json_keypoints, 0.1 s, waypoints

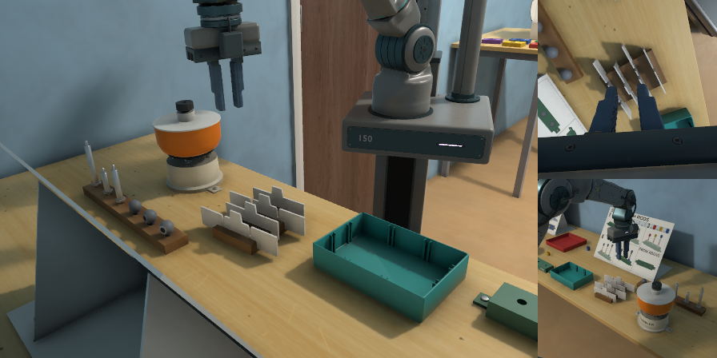R 582 -224 217, 0 1 -100, -74 67 1, 21. Camera 1222 117 410, -83 -36 -43, -37 93 -5
{"arm": {"points": [582.3, -224.7, 336.7, 597.2, -237.6, 216.6, 567.0, -210.2, 216.8]}}

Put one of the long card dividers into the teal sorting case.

{"arm": {"points": [622.7, -213.7, 329.5, 641.0, -224.5, 209.7, 606.6, -202.5, 209.4]}}
